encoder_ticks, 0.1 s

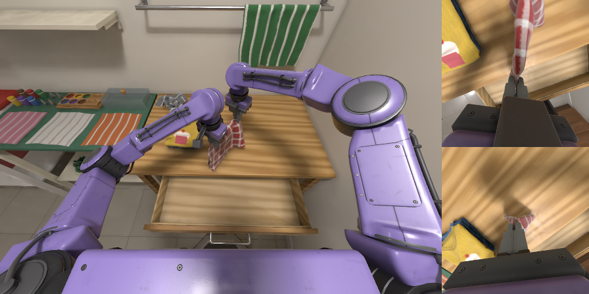R joints 115 7 50 64 -34 -83 -77, 623 -74 985, 11 -7 -99, -57 -82 -1, 4. L joints 67 21 118 101 -61 -136 86, 478 24 984, 9 -6 -99, -57 -82 0, 7. Torso joints 755. Base. Head 0 54. Camera 123 0 1461, 58 0 -81, 0 -100 0
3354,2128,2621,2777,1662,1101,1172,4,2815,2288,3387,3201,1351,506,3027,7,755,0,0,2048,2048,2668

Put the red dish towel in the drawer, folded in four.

3376,2115,2604,2801,1705,1096,1287,4,2800,2356,3413,3238,1385,500,2897,3,756,0,0,2048,2050,2667
